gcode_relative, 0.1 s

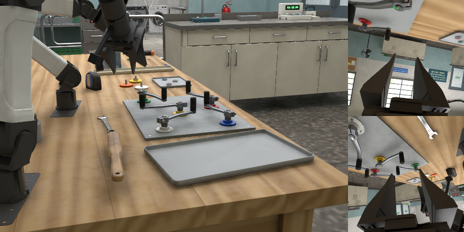R 259 69 164, 16 53 -83, -95 30 1, 50. L 307 354 135, 81 17 -57, -20 98 0, 40. Camera 313 -986 349, 7 96 -29, 100 -8 -1

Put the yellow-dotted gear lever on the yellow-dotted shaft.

T1 G91 G1 X-1.2 Y-2.1 Z1.3
